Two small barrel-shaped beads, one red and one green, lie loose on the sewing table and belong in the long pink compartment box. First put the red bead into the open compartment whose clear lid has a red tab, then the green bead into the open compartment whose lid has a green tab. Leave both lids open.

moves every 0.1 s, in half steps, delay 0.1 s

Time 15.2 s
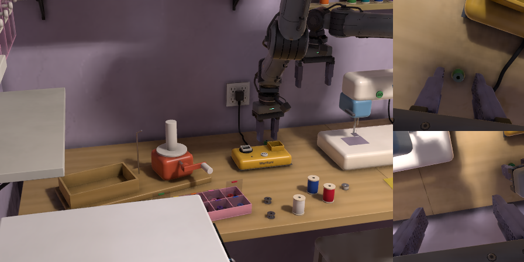C523 R596638669500600500402500479094e659577604 L558684659500600500405500468042e557579584

L500514500
hold
L500502500
hold
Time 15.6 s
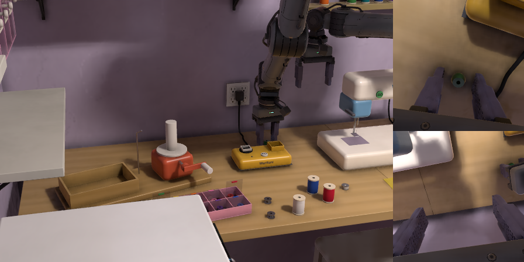C523 R596638669500600500402500479094e659577604 L558685659500600500405500467042e557578585

hold
L500500500500500500470
hold
hold
hold
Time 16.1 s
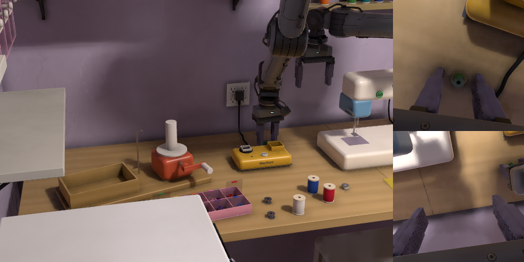C523 R596638669500600500402500479094e659577604 L558685659500600500405500467026e557578585

hold
hold
L500498500
L500486500
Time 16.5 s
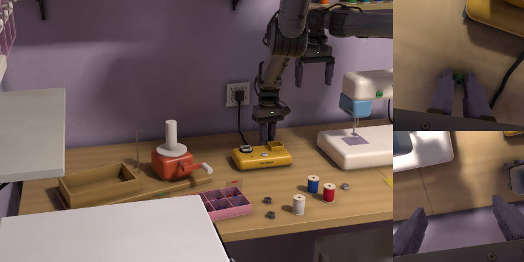C523 R596638669500600500402500479094e659577604 L558685659500600500405500467019e557578585

L499470498500500500490
L499444498
L499420498
L490406489
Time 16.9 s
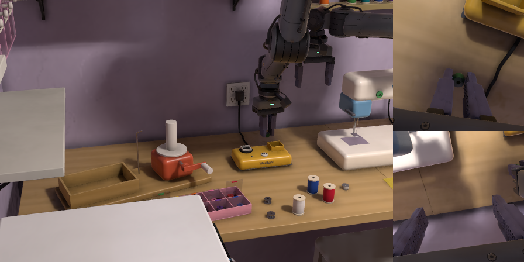C523 R596638669500600500402500479094e659577604 L558673659500600500405500467019e557581576

L477406471
L458428447
L444454427
L436480415
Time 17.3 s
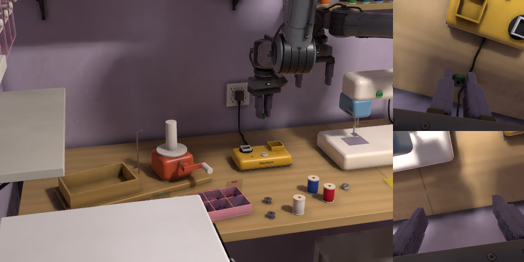C523 R596638669500600500402500479094e659577604 L550657649500600500405500467019e558584560

L434496412
L434502410
L434502412
L433502413
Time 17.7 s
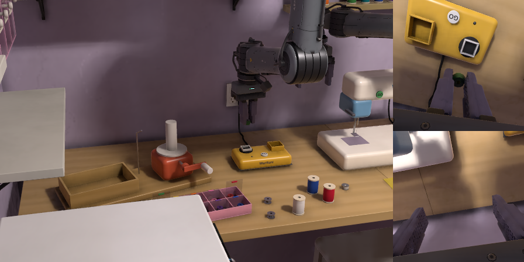C523 R596638669500600500402500479094e659577604 L535657629500600500405500468019e561584545

L433500413
L433500413
L434500412
L434500412
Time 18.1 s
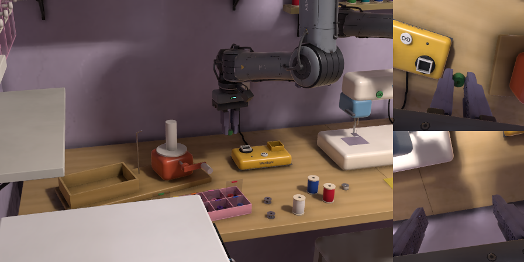C523 R596638669500600500402500479094e659577604 L518656607500600500405500468019e568583538

L433502413
L434500415
L434500415
L433500413
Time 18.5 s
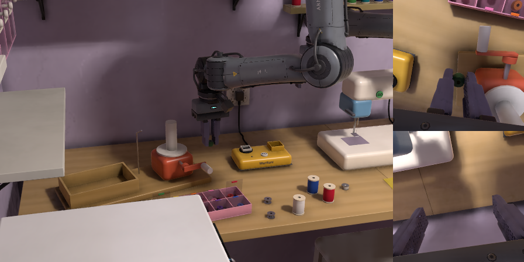C523 R596638669500600500402500479094e659577604 L505657591500600500405500468019e572582538

L432500411e483506515
L433500413e471506514
L433500413e466504512
L433500413
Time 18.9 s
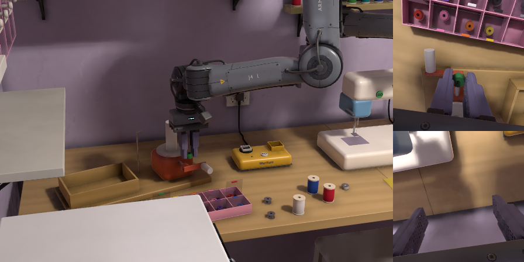C523 R596638669500600500402500479094e659577604 L490657571500600500405500468019e567584542

L434500415
L438506419
L448514430
L466522454
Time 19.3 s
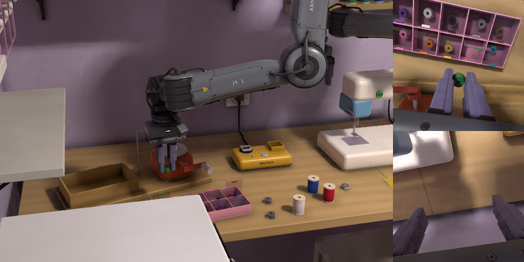C523 R596638669500600500402500479094e659577604 L475659552500600500405500467019e556583539

L484522477
L496514493
hold
hold
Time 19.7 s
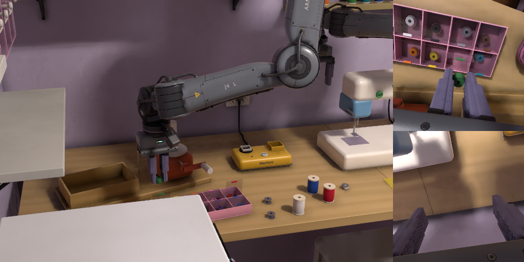C523 R596638669500600500402500479094e659577604 L474662551500600500405500468019e554582536

L500500500
L500502500
L498508501
L499518503
L499536503
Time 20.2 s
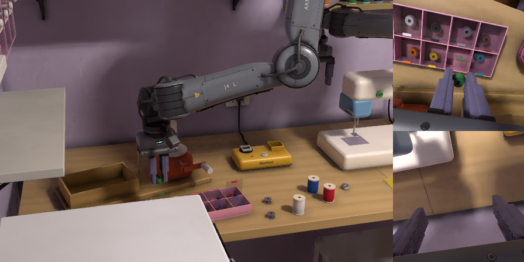C523 R596638669500600500402500479094e659577604 L474663551500600500405500467019e553582535

L501550502
L500558500
L500556500
L500546500500500500500
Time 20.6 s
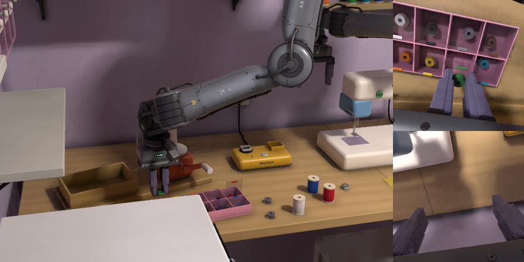C523 R596638669500600500402500479094e659577604 L474674551500600500405500467019e548581531

L500534500
L500526500
L500524500
L501522502
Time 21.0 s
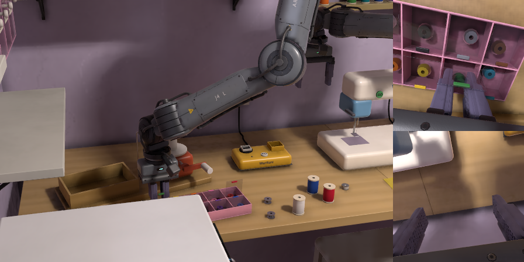C523 R596638669500600500402500479094e659577604 L474683551500600500405500468019e545580532

L500516500500500500510
L500508500500500500504
hold
hold
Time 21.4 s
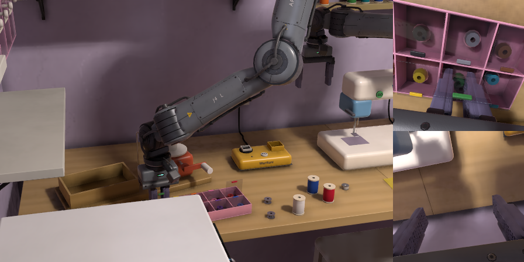C523 R596638669500600500402500479094e659577604 L474685551500600500405500468023e544580532

hold
hold
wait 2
L500490500
L498478501
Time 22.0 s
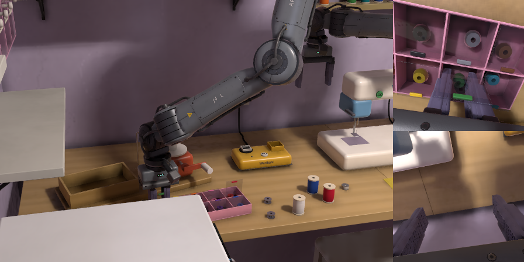C523 R596638669500600500402500479094e659577604 L474684551500600500405500468023e544580532

L500462500
L500446500
L500430500
L500416500500500500540
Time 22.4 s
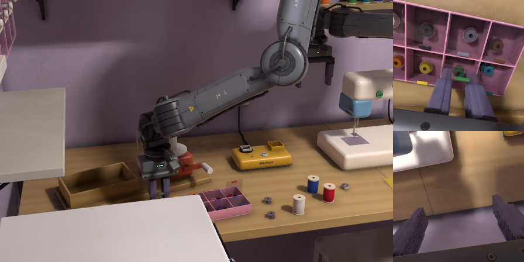C523 R596638669500600500402500479094e659577604 L474672551500600500405500468023e550581531

L500418500500500500540
L500432500499500498540e518512547
L500452500501500497540e509510545
L501470502502500499540e503506530
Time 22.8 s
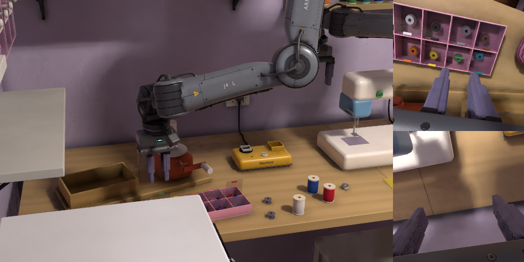C523 R596638669500600500402500479094e659577604 L474658551500600500405500467042e554583539

L500486500500500500540e502502513
L500498500499500498532e500500504
hold
hold
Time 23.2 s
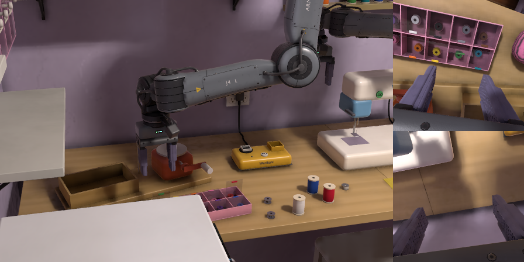C523 R596638669500600500402500479094e659577604 L474655551501600500405501468076e554583541

hold
hold
hold
hold
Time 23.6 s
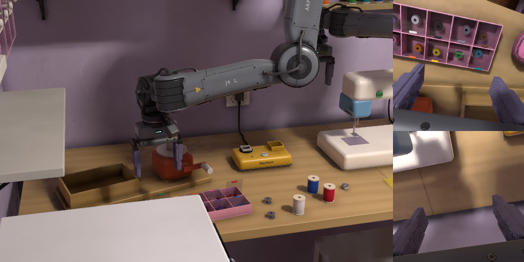C523 R596638669500600500402500479094e659577604 L474655551501600500405501468094e554583541

hold
hold
hold
hold
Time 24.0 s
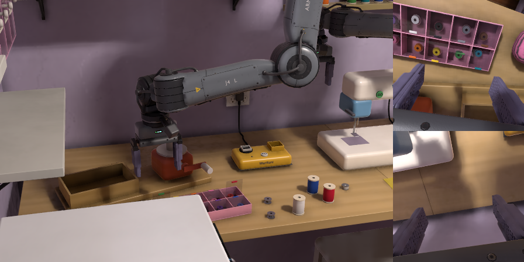C523 R596638669500600500402500479094e659577604 L474655551501600500405501468094e554583541

hold
hold
hold
hold
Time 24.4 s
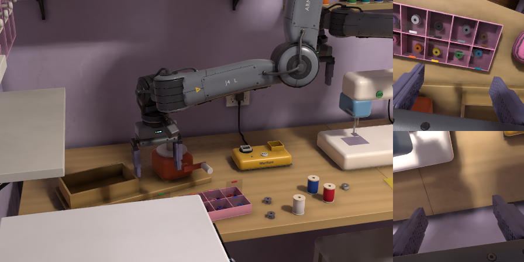C523 R596638669500600500402500479094e659577604 L474655551501600500405501468094e554583541

done
